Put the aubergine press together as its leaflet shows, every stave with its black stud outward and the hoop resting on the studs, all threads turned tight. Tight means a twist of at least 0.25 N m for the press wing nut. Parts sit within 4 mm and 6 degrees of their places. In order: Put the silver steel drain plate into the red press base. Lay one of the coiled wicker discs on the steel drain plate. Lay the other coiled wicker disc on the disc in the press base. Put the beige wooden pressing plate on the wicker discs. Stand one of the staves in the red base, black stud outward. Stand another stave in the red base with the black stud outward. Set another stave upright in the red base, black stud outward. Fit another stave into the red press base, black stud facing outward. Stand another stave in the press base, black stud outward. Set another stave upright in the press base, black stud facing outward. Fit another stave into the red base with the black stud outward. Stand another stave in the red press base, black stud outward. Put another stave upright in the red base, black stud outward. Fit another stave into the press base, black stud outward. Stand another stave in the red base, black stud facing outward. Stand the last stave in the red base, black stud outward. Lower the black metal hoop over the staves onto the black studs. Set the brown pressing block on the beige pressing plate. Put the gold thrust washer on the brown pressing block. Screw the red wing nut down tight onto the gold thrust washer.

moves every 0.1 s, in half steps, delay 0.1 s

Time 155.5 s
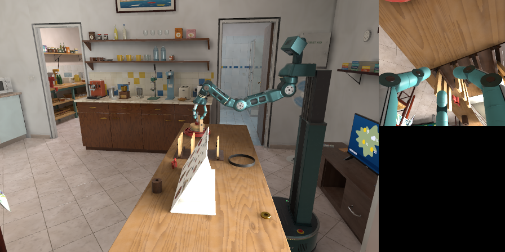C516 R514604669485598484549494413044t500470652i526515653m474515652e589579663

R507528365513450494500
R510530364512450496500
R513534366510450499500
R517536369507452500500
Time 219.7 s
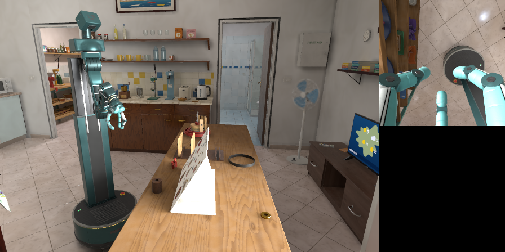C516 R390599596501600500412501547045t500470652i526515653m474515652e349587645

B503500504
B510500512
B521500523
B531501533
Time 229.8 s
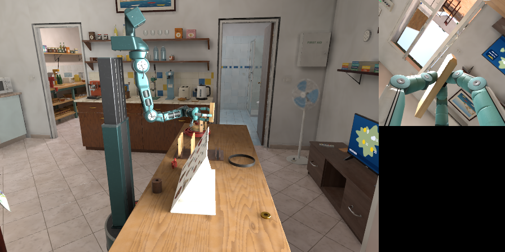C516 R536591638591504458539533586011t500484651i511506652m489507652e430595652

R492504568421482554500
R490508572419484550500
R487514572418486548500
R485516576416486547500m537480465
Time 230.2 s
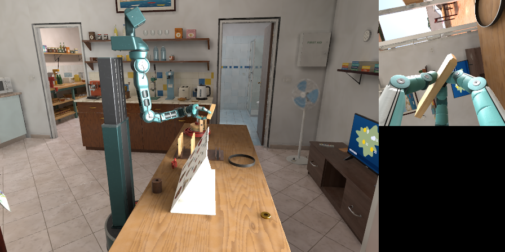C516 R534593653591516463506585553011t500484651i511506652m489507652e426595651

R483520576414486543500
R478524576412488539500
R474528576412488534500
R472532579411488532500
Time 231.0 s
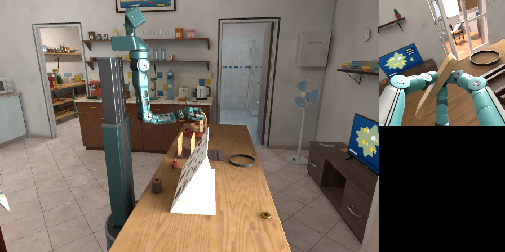C516 R523605685591509459465569437011t500484651i511506652m489507652e422595650

R455556576409474513500
R450556575415468511500
R456552574435470509500
R468546574458474507500
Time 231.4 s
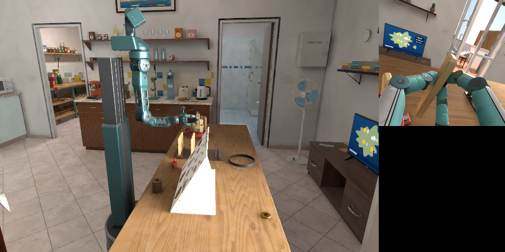C516 R513617704598495479479509403011t500484651i511506652m489507652e420595648

R487534570481484504500
R500524559
R505512536
R503504511500500500500
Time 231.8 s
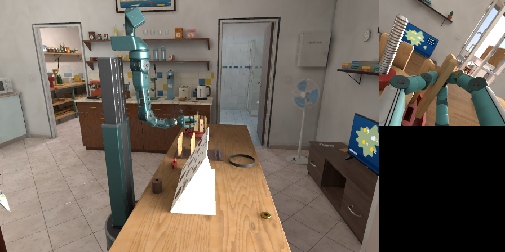C516 R512623716599495486486500401011t500484651i511506652m489507652e424595655

hold
hold
hold
Rt501530480i462477462m537480465
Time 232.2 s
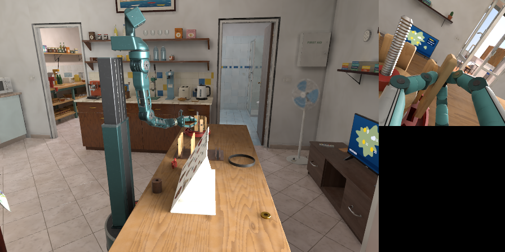C516 R511623716599495486486500401011t500484651i511506652m489507652e424595655

R504504505501500503500m537480465
R505508510504500505500m537480465
R505512510504502505500m537480465
R501514506m537480465
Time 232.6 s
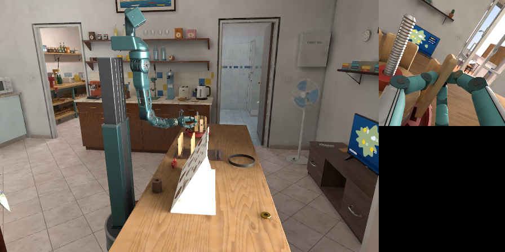C516 R512625717599497486486501401011t500484651i511506652m489507652e425595657

R499518502m537480465
R500524500m537480465
R502526501m537480465
R502526501m537480465
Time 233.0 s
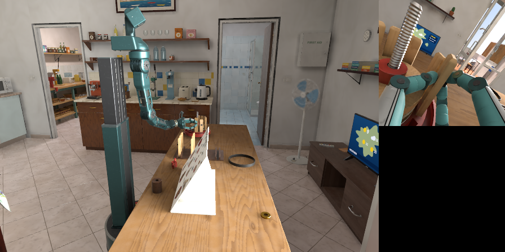C516 R512629718599498485485501401011t500484651i511506652m489507652e426594659

R500520500m537480465
Rm537480465
Rm537480465
Rm537480465
Rm537480465
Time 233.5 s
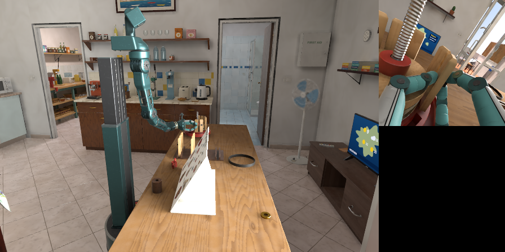C516 R512632718599498485485501401011t500484651i511506652m489507652e428594662

Rt500516492i478487485m522489486
Rt500501500i499500500m501500500
R500498500t500499500i501500500m499500500
Rt500499500i501500500m499501500
Rt500499499i501501499m499500499
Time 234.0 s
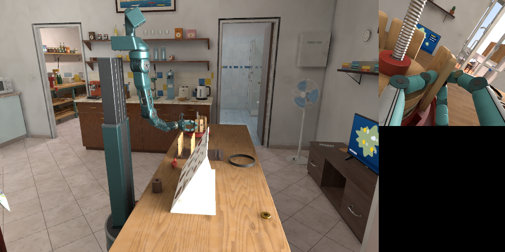C516 R512632718599498485485501401015t500482652i512507653m487508653e428594662

Rt500498499i501501499m499501499
Rt500491500i511506499m491505500
Rt500487500i514508499m487507500
Rt500491500i511506500m489506500
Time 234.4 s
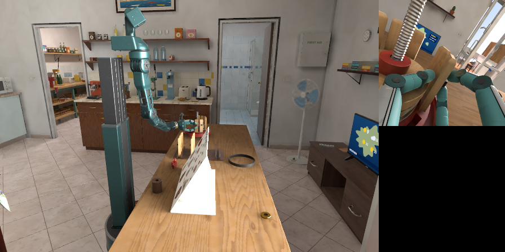C516 R512632718599498485485501401027t500476652i518510652m482510652e428594662

Rt500498500i504503500m495503500
Rt500502501m500500501
hold
R486500503t500497500i503502500m497501500
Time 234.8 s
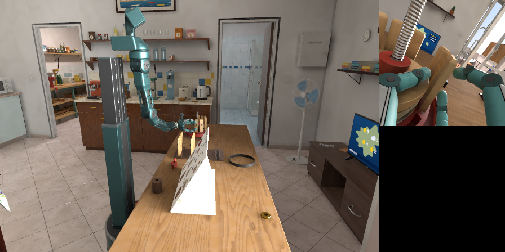C516 R512631718599498485485501401041t500471653i525514652m475514653e428594662

R462498504
R441494503502502501500
R433490501503504502500t500499500
R441478484506514506500
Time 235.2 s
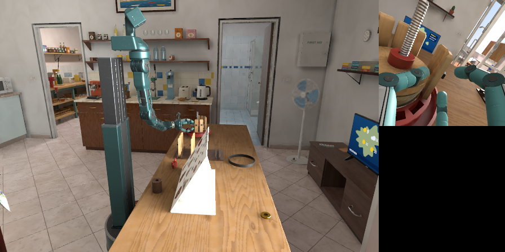C516 R504631718599499484484502401048t500468652i528516652m472516652e425594660

R456464461511526512500
R479452435518540521500
R500442410525552528500
R516440392533562530500
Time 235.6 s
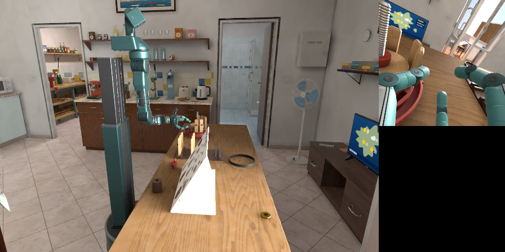C516 R496621705590516459458510410048t500468652i528516652m472516652e421595651

R526444384541568526500
R534450379547574520500
R538454375551578516500
R538460375555580511500
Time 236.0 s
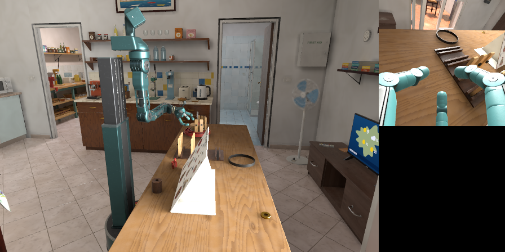C516 R501611678555548432417523449048t500468652i528516652m472516652e422595652

R536468379555582506500
R532480381555582499500
R528494385554582489500
R523504389553582484500
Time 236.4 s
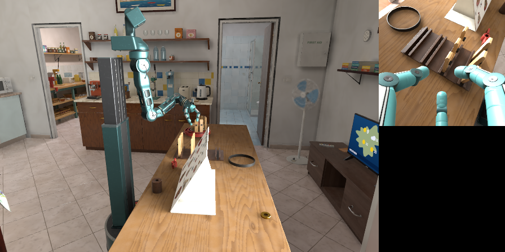C516 R506608654515577438406530515048t500468652i528516652m472516652e432594656

R521512392551582480500
R516518396548582480500
R510524402546578479500
R504528415538570481500
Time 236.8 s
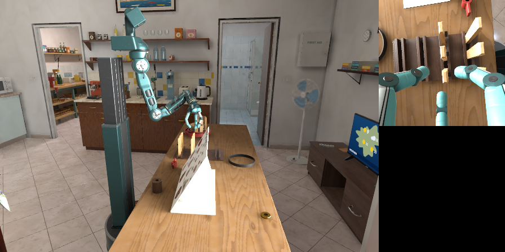C516 R509613634498594467436524573048t500468652i528516652m472516652e441593652

R498526432528556485500
R496518457518536490500
R497508482508516495500
hold
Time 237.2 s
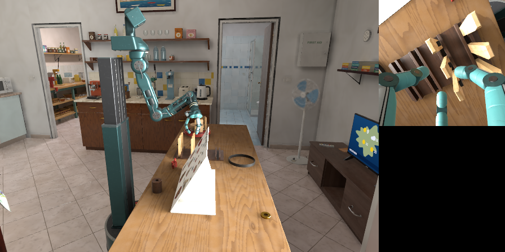C516 R508617624498599483462515591048t500468652i528516652m472516652e443592648

hold
R500518500t500502500i498499500m502499500
R501536498500498500500t500505500i496498500m504498500
R501542498
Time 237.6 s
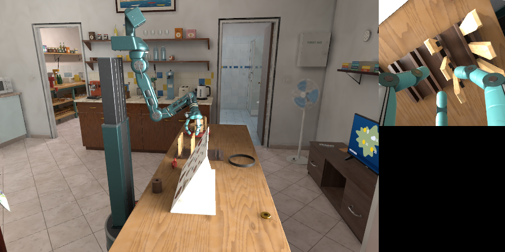C516 R508621624498598483461515591045t500470652i527515652m473515652e442593648

R500536500t500505500i496498500m504498500
R500522500t500505500i496498500m504498500
R500508500500500500500m504498500
Rt500504500i496498500m504498500
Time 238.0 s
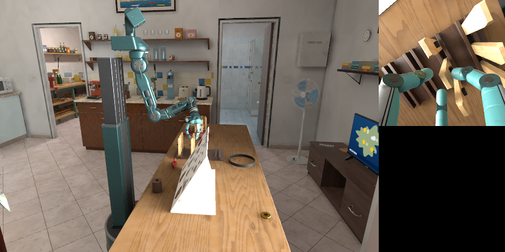C516 R508626624498599483461515591034t500476652i522513652m478513652e440593648

Rt500504500i496498500m504498500
Rt500504500m504498500
Rt500505500i496498500m504498500
Rt500504500i496498500m504498500
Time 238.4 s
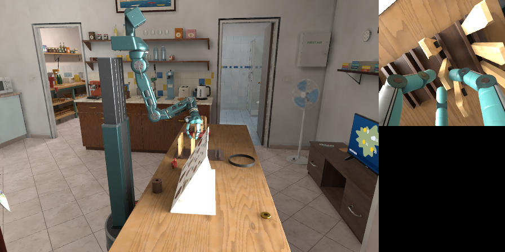C516 R508626624498599483461515591024t500481652i518511652m482510652e440593648

Rt500504500i496498500m504498500
Rt500504500i496498500m504498500
Rt500505500i500500501m504498500
Rt500505498i493496497m507496497
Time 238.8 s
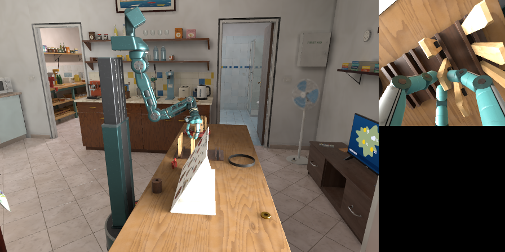C516 R508626624498599483461515591017t500485653i516509653m486508653e440593648

Rt500516490i476486484m522487485
R500496500t500526482i463479469m533481472
R500474500t500528480i461477465m533481468
R503450499t500523483m530483471
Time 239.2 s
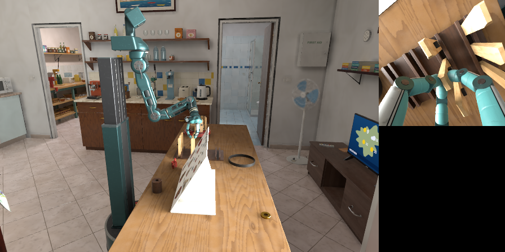C516 R508624624498599483461515591005t500494648i516509652m494503648e441593648

R508434498502504497500
R514434497505512492500
R528452504514528481500
R543478515525542471500
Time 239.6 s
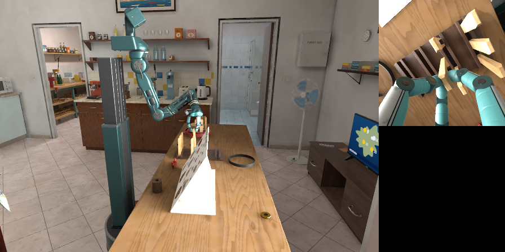C516 R510612624502599486467514594005t500494648i516509652m494503648e446591648

R554506531534554465500
R557528545539562461500
R555540556542566460500
R550546563542566463500
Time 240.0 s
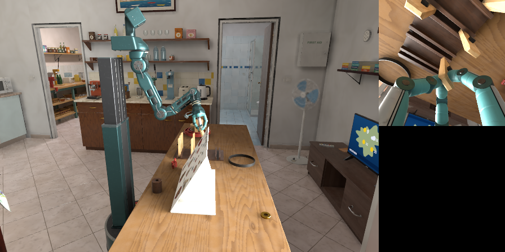C516 R524615634530595508514488598005t500494648i516509652m494503648e451590647

R547544565542566467500
R542538564541566472500
R538532567543568477500
R535526569543570480500
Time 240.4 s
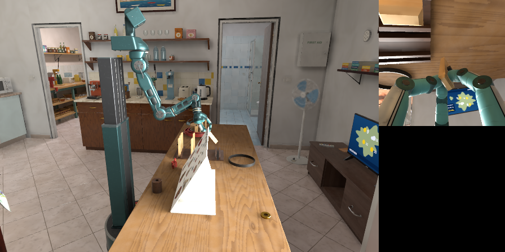C516 R534624648555583514551454572005t500494648i516509652m494503648e449590649

R530518569543572484500
R526510571542572489500
R524500574543572496500
R521492575542574501500
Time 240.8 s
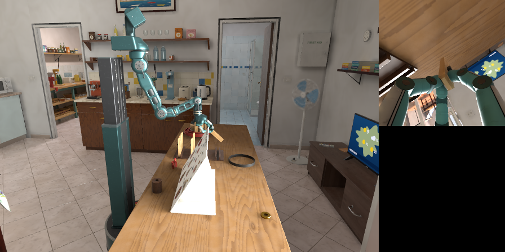C516 R539626661566575506571435528005t500494648i516509652m494503648e450590652

R520484574543574506500
R519478576544576509500
R516470576545578514500
R513466577545578519500
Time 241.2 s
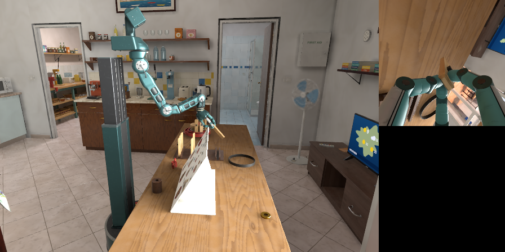C516 R543623677562578494572439467005t500494648i516509652m494503648e458586657

R513462581547580523500
R512462583548580525500
R507462582547578530500
R501464585548578533500
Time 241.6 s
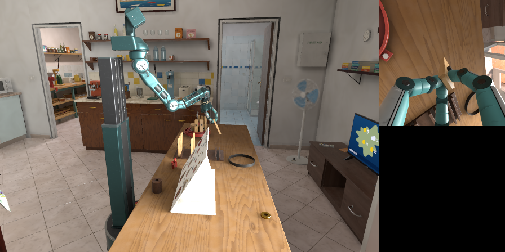C516 R546615695542590491544471415005t500494648i516509652m494503648e468579664

R488470590547574534500
R476480591544568532500
R459496583533550523500
R446512570519530514500
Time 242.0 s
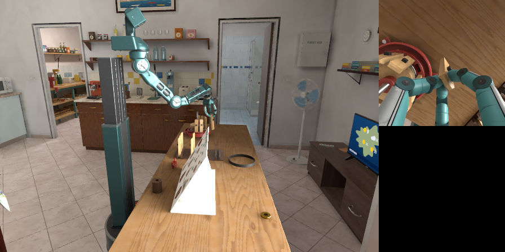C516 R542610715518598506497506400005t500494648i516509652m494503648e473573669

R444518555510512506500
R451518540
R470512521
hold
